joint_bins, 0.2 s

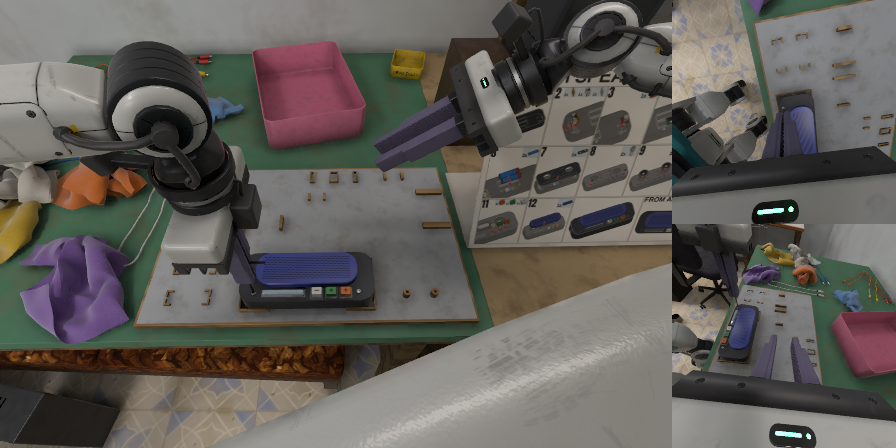R joints 72 83 -76 115 -57 48 -52, 454 -221 186, 31 71 -63, 93 -38 3, 26. L joints 97 18 -97 108 -85 83 159, 374 18 118, 0 0 -100, 94 -35 1, 2. Torso joints 373. Base. Head -21 54. Camera 138 -26 512, 55 -21 -81, -35 -94 0

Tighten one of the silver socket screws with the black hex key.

128 128 128 128 128 128 128 52 128 129 128 129 128 128 128 0 128 128 128 128 128 128
